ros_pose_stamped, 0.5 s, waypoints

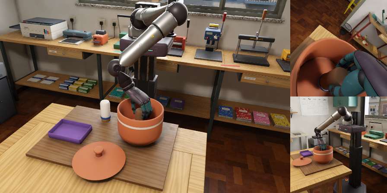R 501 138 146, 0 -1 -100, 9 100 -1, 41, tips 17 19 124, 21 74 125, 4 76 126, -12 70 121, -27 71 109. Base. Camera 1334 358 717, -85 -21 -49, -26 97 4
pose: {position: {x: 0.5012, y: 0.1376, z: 0.1464}, orientation: {x: 0.044, y: 0.999, z: -0.004, w: 0.002}}
gripper: {position: 0.0415}
thumb: {thumb_x: 0.0166, thumb_y: 0.0186, thumb_z: 0.1245}
index: {index_x: 0.0210, index_y: 0.0743, index_z: 0.1254}
middle: {middle_x: 0.0040, middle_y: 0.0758, middle_z: 0.1256}
ring: {ring_x: -0.0123, ring_y: 0.0698, ring_z: 0.1212}
little: {little_x: -0.0274, little_y: 0.0713, little_z: 0.1090}
base: {forward: 0.0000, left: 0.0000, turn_left: 0.000}

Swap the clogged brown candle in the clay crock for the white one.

pose: {position: {x: 0.5054, y: 0.1333, z: 0.1469}, orientation: {x: -0.542, y: 0.841, z: 0.000, w: 0.000}}
gripper: {position: 0.0269}
thumb: {thumb_x: 0.0147, thumb_y: 0.0520, thumb_z: 0.1144}
index: {index_x: 0.0203, index_y: 0.0568, index_z: 0.1215}
middle: {middle_x: 0.0044, middle_y: 0.0655, middle_z: 0.1226}
ring: {ring_x: -0.0123, ring_y: 0.0696, ring_z: 0.1212}
little: {little_x: -0.0274, little_y: 0.0714, little_z: 0.1090}
base: {forward: 0.0000, left: -0.0001, turn_left: 0.000}
